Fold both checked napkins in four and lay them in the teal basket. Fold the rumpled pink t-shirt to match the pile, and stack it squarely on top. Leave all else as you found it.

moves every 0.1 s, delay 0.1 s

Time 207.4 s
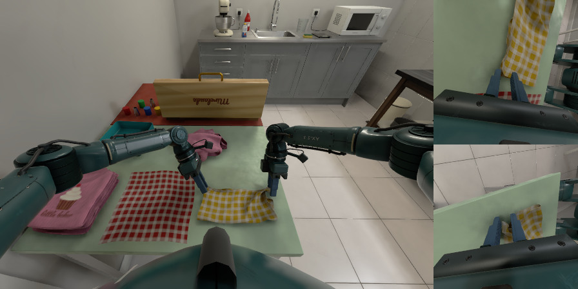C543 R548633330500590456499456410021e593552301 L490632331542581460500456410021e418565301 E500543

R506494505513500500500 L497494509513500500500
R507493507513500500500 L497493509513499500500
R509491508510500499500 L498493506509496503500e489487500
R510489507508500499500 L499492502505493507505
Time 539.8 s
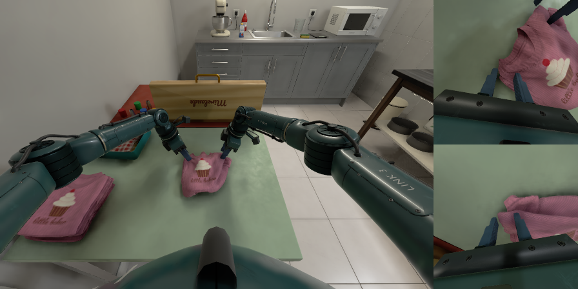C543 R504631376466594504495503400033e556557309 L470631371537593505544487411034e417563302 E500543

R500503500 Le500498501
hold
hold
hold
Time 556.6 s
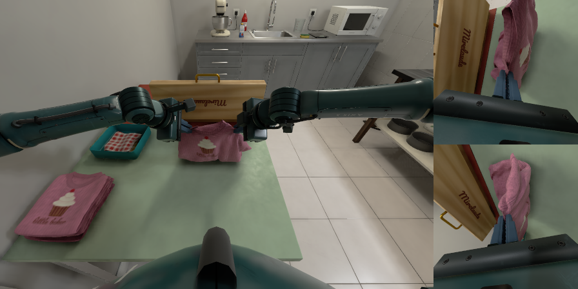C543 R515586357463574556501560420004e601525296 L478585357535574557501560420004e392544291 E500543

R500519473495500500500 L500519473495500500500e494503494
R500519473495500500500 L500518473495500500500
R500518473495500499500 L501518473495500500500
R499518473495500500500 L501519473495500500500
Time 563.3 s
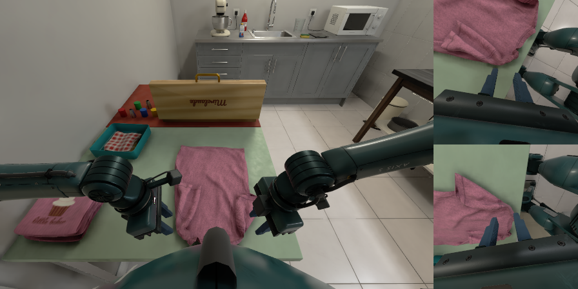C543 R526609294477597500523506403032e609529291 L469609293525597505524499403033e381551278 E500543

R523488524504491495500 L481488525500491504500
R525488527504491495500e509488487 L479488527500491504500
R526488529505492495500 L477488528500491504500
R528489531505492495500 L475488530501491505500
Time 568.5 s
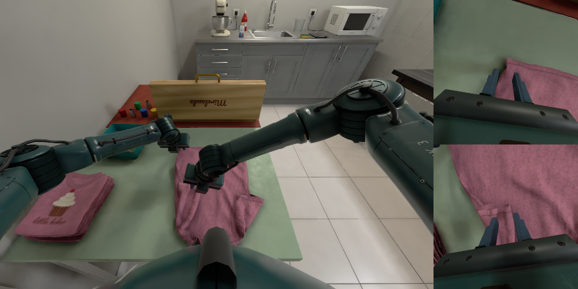C543 R483625330476593528597526496032e563537311 L460628381500587550600500501030e411563299 E500543

R498511502506499494500 L501509504
R498511502506500494500 L501510504
R498511501507500494500 L501509504
R499511502507499493500 L501509504
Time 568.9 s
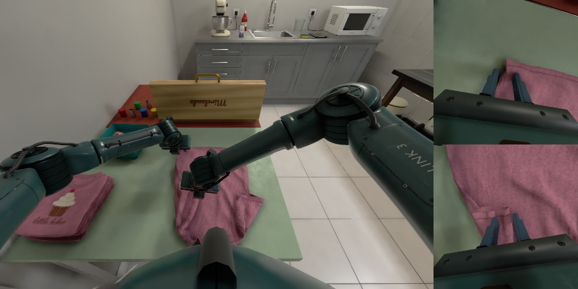C543 R483630330484592537598517499029e556539311 L461632383500587550600500501030e413565299 E500543

R499508502505499495500 L501506503
L501503501
R500501500
hold
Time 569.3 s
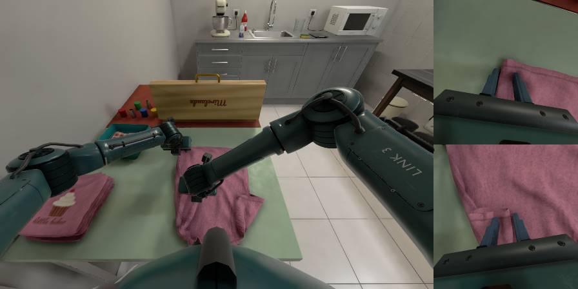C543 R482633331489590542599512501029e551540311 L461634384500586550600500500030e415566300 E500543

hold
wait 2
R501500500500500500495 L500501501500499500495
L501501501
R502500500500500500495 L502501500500500501495
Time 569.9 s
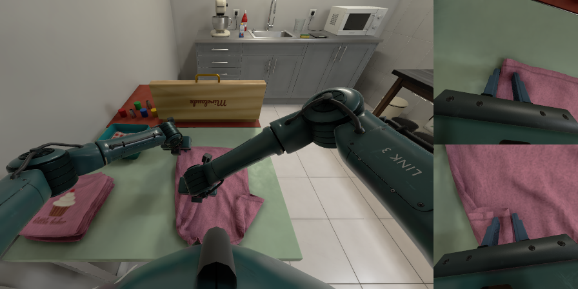C543 R482633331489590542599512501024e551541311 L461634384500586550600500501025e415566300 E500543

R502500500500500500495 L502501500
R502500501500500500495 L502501500500500500495
R501500501500500500495 L502501500
R501500500500500500495 L502501500499500500495
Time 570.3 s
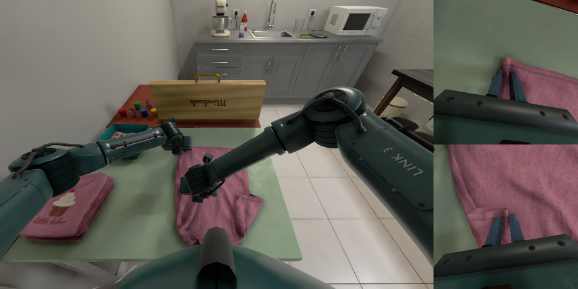C543 R483633331489590542599512501014e551540311 L462634384499586550600500501016e416566300 E500543

R501499500500500500496
R502499500500500500497 L502500500500500500497
R501499500500500500497
R501499500 L502500500500501500497
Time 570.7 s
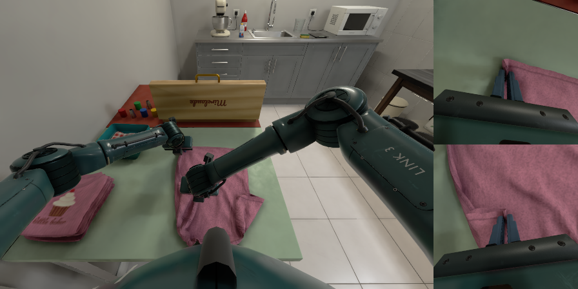C543 R484632331489590542599512501004e552540311 L462634384499587550600500502007e416566300 E500543

R501499500500500500497 L502499501
L502499501500500500500
hold
L500500500500500500497
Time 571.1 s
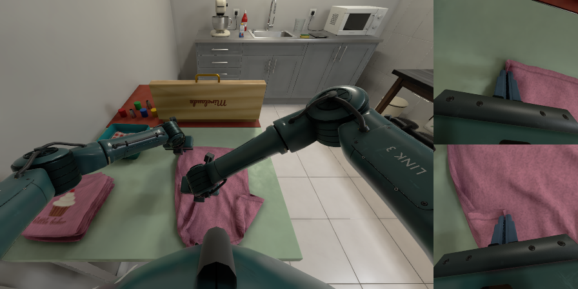C543 R484632331489590542599512501002e552540311 L463633384499587550600500501002e417566300 E500543

hold
R500500500500500500505
L500500500500500500505
hold
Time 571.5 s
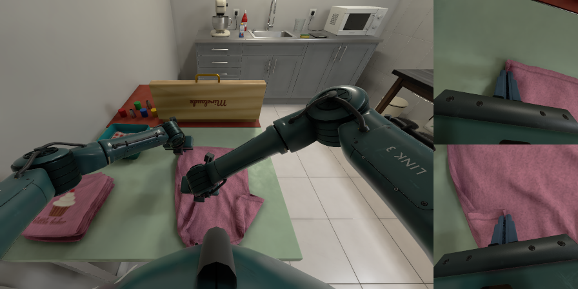C543 R484632331489590542599512501002e552540311 L463633384500587550600500501002e417566300 E500543

hold
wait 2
R501499500500501501500 L500498500500500501500
R502497500499502503500 L501495500501500502500
R503496499499503504500 L503494500501500502500
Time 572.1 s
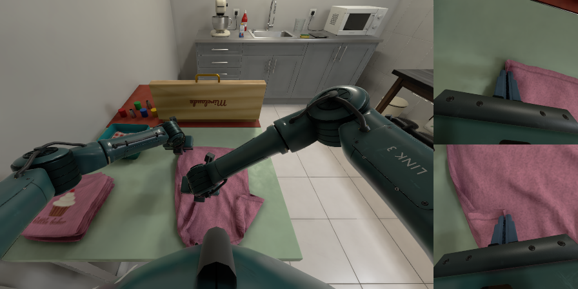C543 R484632331488590542599513500002e553540311 L463633384499587550600501501002e417566300 E500543

R504495499499503505500 L504493500501500502500
R505495498499503505500 L505492500501500503500e503493504
R506495498498503506500 L506492500501500503500
R507495497498503506500 L507493500501500504500
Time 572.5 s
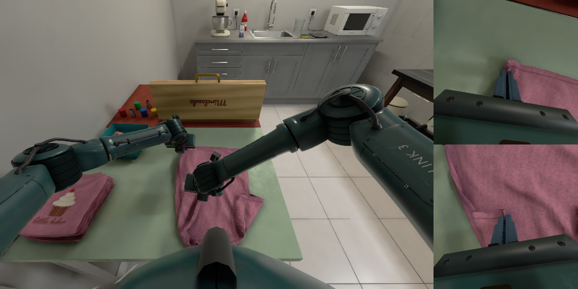C543 R486630330484590541598520495002e558539311 L465629384496586552600505501002e417564301 E500543

R509495497498503506500 L507492500501500504500
R511495496498504507500 L509493500501501504500
R512495496498504507500 L510494500502501504500
R512497495498504507500 L511495500502500504500
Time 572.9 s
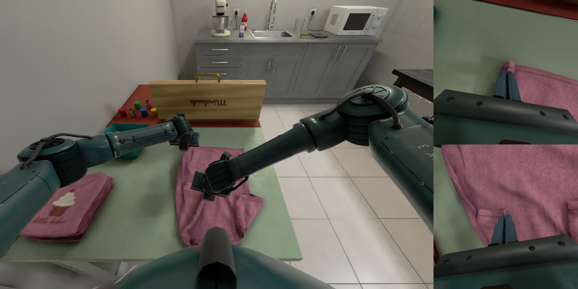C543 R490628328477589539595529490002e566539311 L468626384491584553599510500002e420562303 E500543

R512498495499504507500 L512496500502500504500
R513498495499504508500 L511498501501500504500
R513499495498504508500 L512499500501500504500
R513500496498504507500e523504493 L511500500501500504500
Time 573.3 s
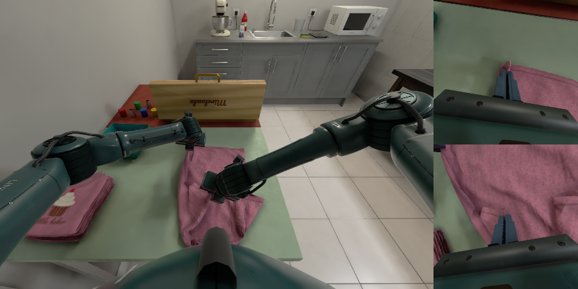C543 R495627326470587539591539484002e576541309 L473625384487583555599516501002e425562304 E500543

R512501496498504507500e519504493 L510502500502500504500
R511502496498504507500e521506492 L509504500502500503500
R510503496498504506500 L509505500501500503500
R509503497498504506500 L508505500501500503500
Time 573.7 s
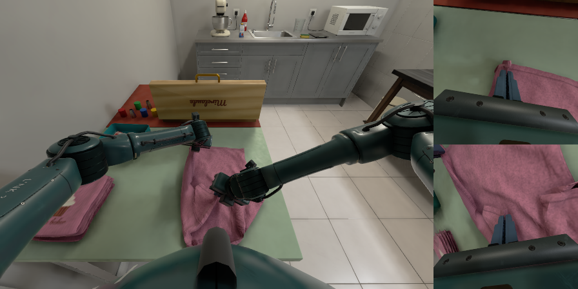C543 R500627325463585538585547477002e586543306 L477626384482580557598521501002e431562305 E500543

R508503498499503506500 L506506500501501504500
R506504498499503505500 L504507499501501503500
R505504499499503505500 L504506499501500503500
R503504499498502505500 L503506500
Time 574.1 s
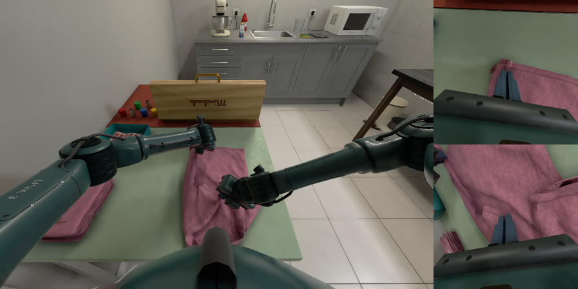C543 R503629324458583538580553472002e592547302 L480629384479579558597525501002e435564306 E500543

R502503499499502504500 L503505500501500502500
hold
hold
hold
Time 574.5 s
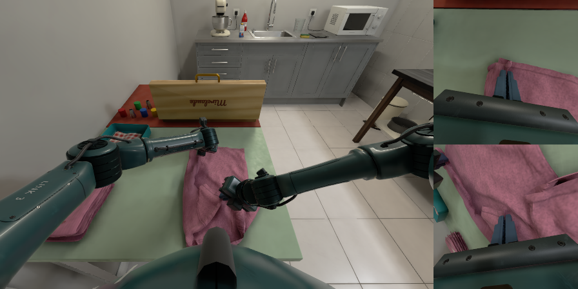C543 R504630323456581538577556469002e596550300 L481630384477578559596528501002e438565305 E500543

hold
R501500502500499500500 L502500501
R502500503500498500500 L503501501500500499500
R503500504500497500500 L504501501
R503501504500497499500e503498499 L504501501
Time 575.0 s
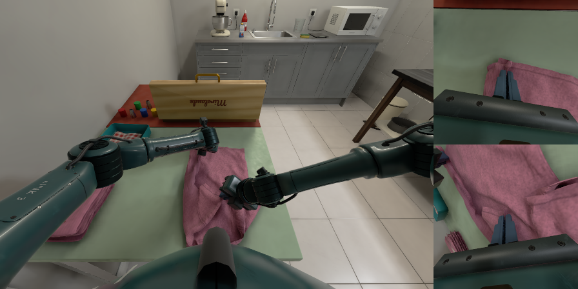C543 R504630324455581537577556471002e596549300 L481630384478578559596527501002e438565305 E500543

R503501505500497499500e503501498 L505500502501500499500
R503501504e503501498 L504500502
R502500504500498500500e502498499 L504500502
R502500504500497499500e501497500 L505501501500501499500
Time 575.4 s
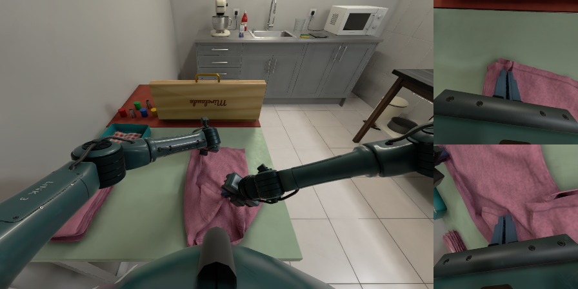C543 R506630326454582535579556474002e597548300 L483630385478577559597526501002e440565305 E500543

R502500504500497499500e500495501 L505501501
R502501503500497500500 L503501501501500499500
R501500502 L502500501
R501500501
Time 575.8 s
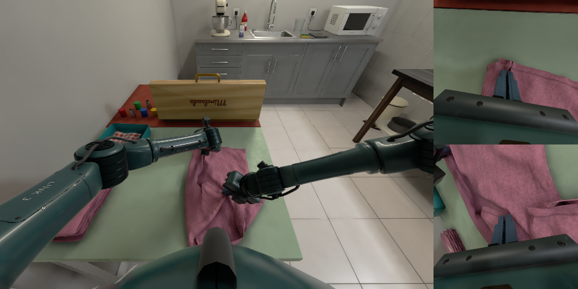C543 R507630327453582533580555478002e597547300 L485631385480577560597524501002e441566305 E500543

hold
hold
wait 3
R494493496501499502500
R489485493502499504500
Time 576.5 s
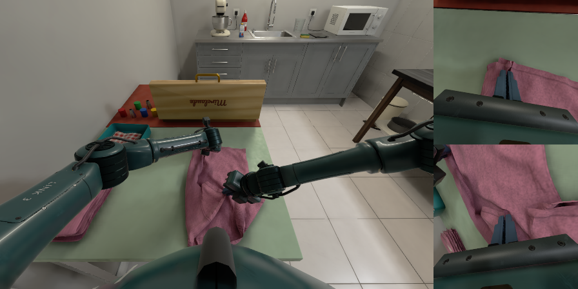C543 R506630328453582533580555478002e597546300 L485631385480577560597524501002e441566305 E500543

R487481492502499505500
R486482492502499506500
R486484493502499506500
R485485493502499506500
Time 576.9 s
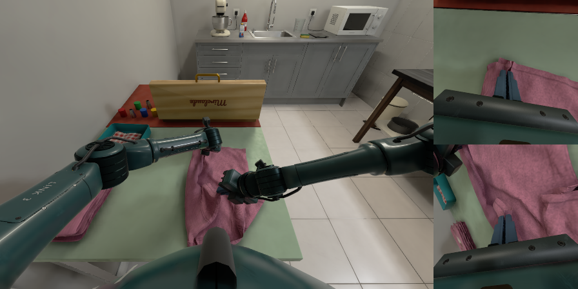C543 R501622324446577535576562481002e598547299 L485631385480577560597524501002e441566305 E500543

R484486493502499506500
R484488492502499505500
R484489492502500503500
R483490492
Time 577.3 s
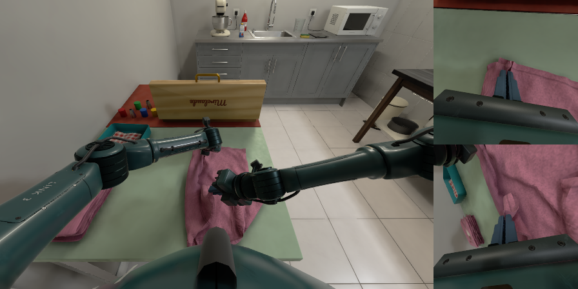C543 R494617321441572536572568483002e598550299 L485631385480577560597524501002e441566305 E500543

R482491493
R482491493e484498509
R482491493e483497509
R481492493e482498509
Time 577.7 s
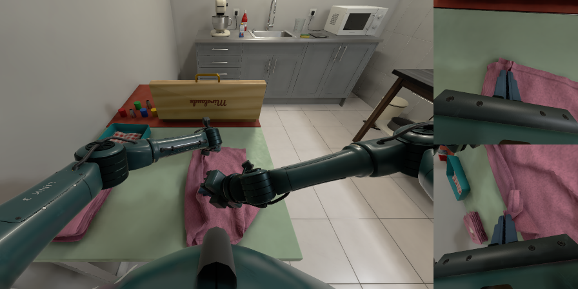C543 R487613317440571537571568483002e593551301 L485631385480577560597524501002e441566305 E500543

R480494493
R480494493
R480495493
R481496494
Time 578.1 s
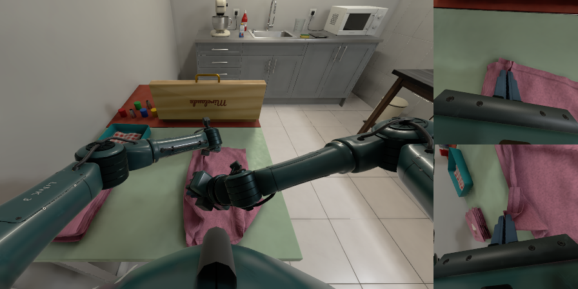C543 R478610314440571537571568484002e585551305 L485631385480577560597524501002e441566305 E500543

R488498496
hold
hold
hold
